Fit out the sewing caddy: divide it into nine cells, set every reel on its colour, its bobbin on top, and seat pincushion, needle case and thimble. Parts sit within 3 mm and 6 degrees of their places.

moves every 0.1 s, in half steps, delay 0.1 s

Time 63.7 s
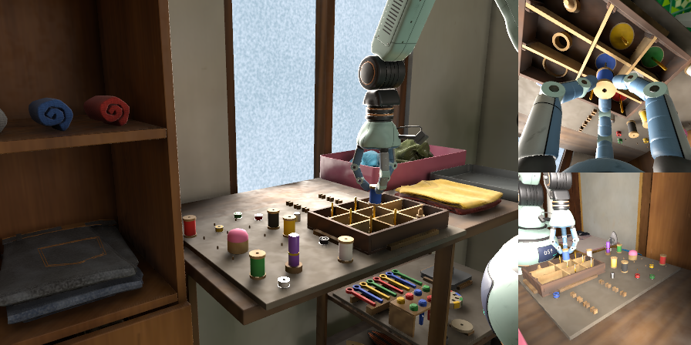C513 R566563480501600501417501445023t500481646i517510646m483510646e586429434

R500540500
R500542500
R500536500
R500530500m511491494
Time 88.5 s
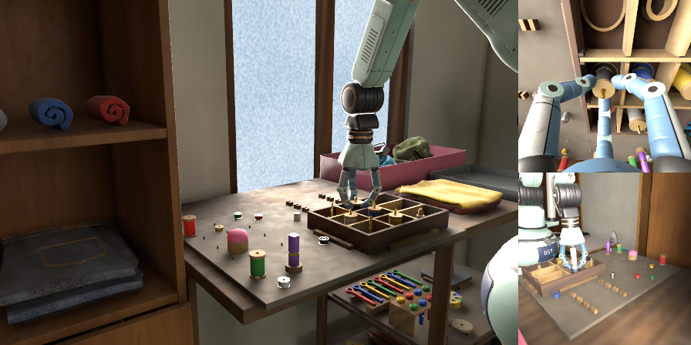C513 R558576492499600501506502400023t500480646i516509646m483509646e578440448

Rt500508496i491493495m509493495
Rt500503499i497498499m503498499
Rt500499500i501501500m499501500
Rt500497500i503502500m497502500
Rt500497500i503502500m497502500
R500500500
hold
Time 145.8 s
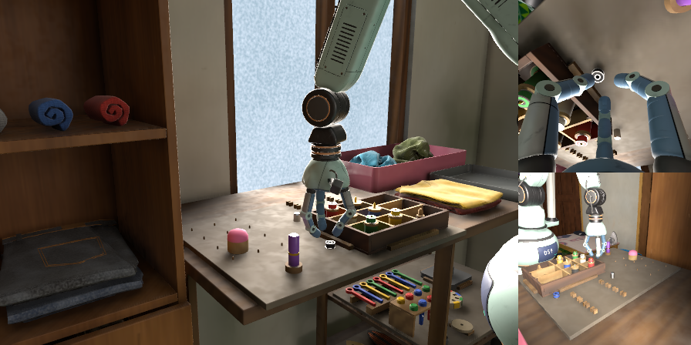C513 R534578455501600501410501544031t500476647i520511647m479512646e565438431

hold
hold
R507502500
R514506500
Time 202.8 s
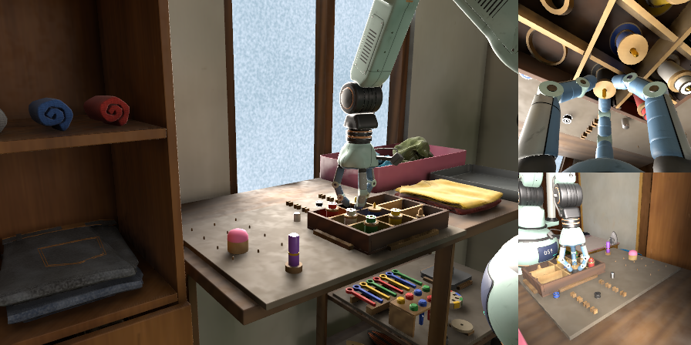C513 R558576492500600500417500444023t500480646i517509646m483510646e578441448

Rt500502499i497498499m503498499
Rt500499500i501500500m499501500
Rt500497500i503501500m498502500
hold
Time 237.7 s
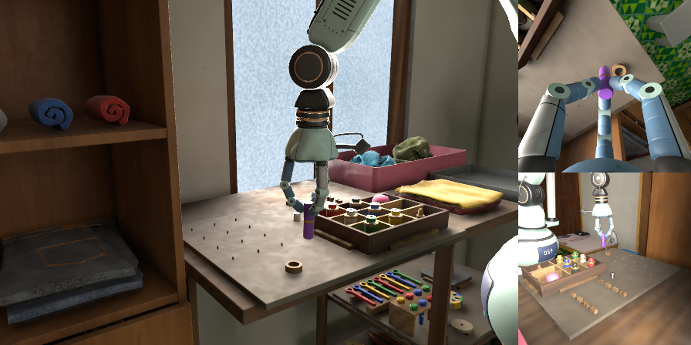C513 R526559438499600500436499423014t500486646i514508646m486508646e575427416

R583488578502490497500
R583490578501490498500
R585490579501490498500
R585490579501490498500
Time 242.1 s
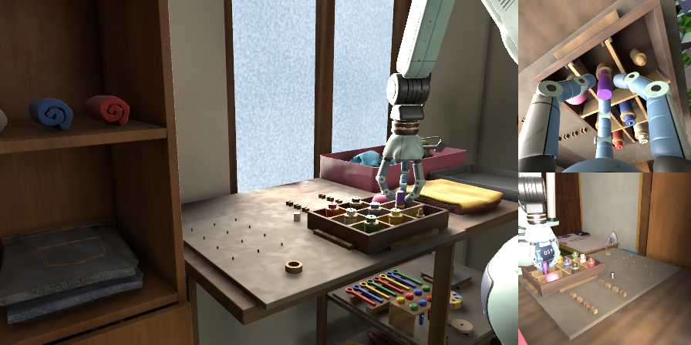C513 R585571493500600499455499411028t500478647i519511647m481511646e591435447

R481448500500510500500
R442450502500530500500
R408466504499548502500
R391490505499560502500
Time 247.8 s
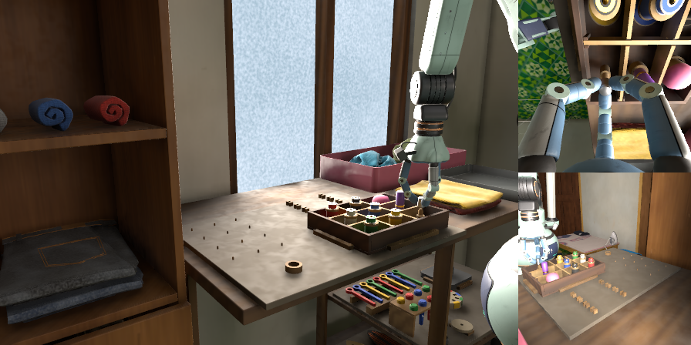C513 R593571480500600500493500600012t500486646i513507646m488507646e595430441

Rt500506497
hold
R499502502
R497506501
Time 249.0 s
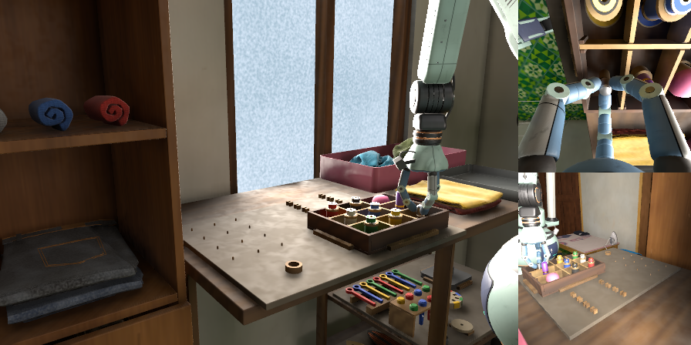C513 R593576480499600500493500600013t500486646i513508646m488507646e594433446

hold
Rt500504498m505497497
R500500500t500502499i498499499m502499499
Rt500499500i501500500m499500500
Rt500497500i503502500m498501500
Rt500496500i504502500m496502500
Rm497502500
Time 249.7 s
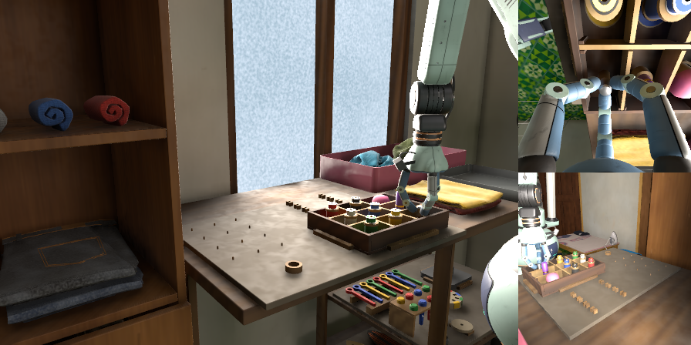C513 R593576480499600500493500600016t500484646i515508646m487508646e594433446

Rt500497500i501501500m497502500
Rm498501500
Rm498501500
Rt500499500
R500496500i500500501
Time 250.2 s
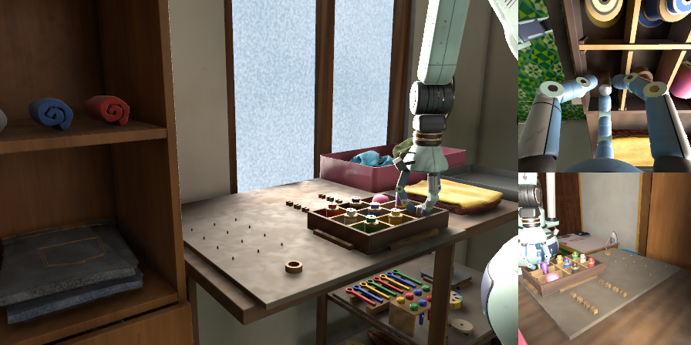C513 R593576480499600500493500600024t500480646i517510646m483510646e594433446

R500480500
R498458499
R491430499
R481410500
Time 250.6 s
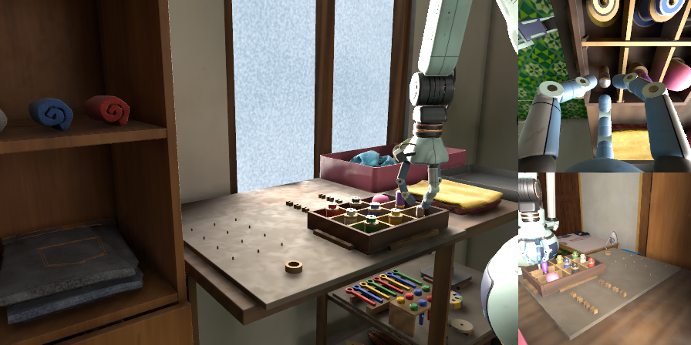C513 R592567480499600500493500600025t500480646i518510647m482510646e595428438

R468404502
R460404503
R453406504
R453416504
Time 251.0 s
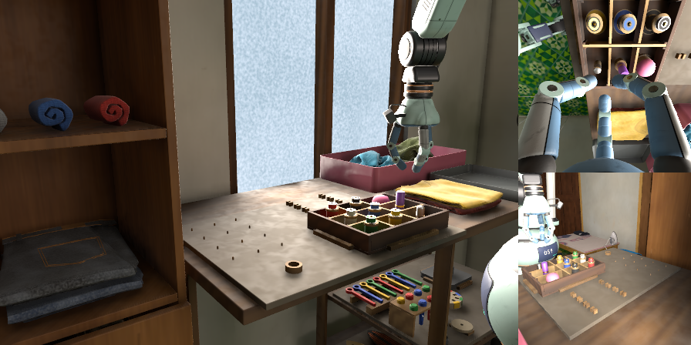C513 R585548481500600501493499600025t500480646i517510647m482510646e597422424

R457438504498500499500
R468464502
R482484503500500500500
R494496501
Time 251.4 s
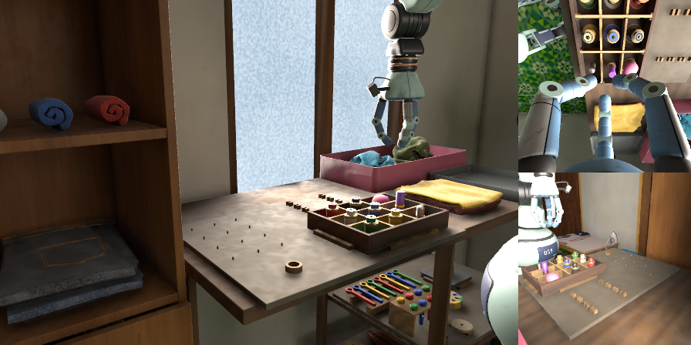C513 R577536482500600500493500600025t500480646i517510647m482510646e598420416

hold
hold
hold
hold
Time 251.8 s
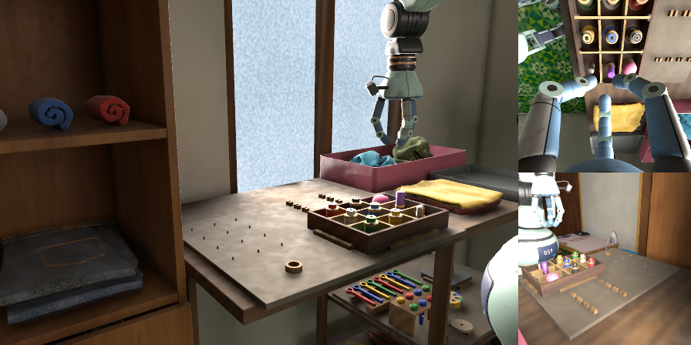C513 R577536482500600500493500600025t500480646i517510647m482510646e598420416

hold
hold
hold
hold
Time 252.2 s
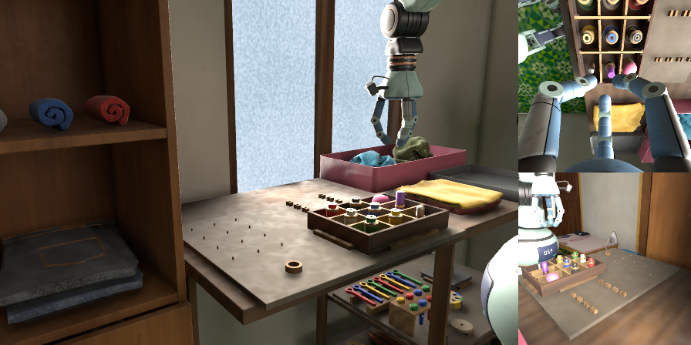C513 R577536482500600500493500600025t500480646i517510647m482510646e598420416

done
